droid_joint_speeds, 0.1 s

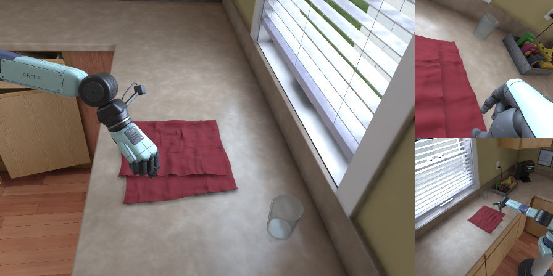R joints 64 -44 107 87 19 50 40, 298 513 986, 0 0 -100, 98 18 0, 15, tips 15 26 124, 15 68 125, 6 43 74, -10 40 66, -22 39 59. Camera 807 187 1614, -51 56 -65, 70 72 7

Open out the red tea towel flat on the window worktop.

[-0.18, -0.27, -0.28, -0.15, -0.02, 0.59, 0.69, 0.88, 0.002, 0.005, -0.010, 0.001, -0.027, -0.010, 0.000, 0.000, 0.000, 0.000, 0.000, 0.000, 0.000, 0.000, 0.000]
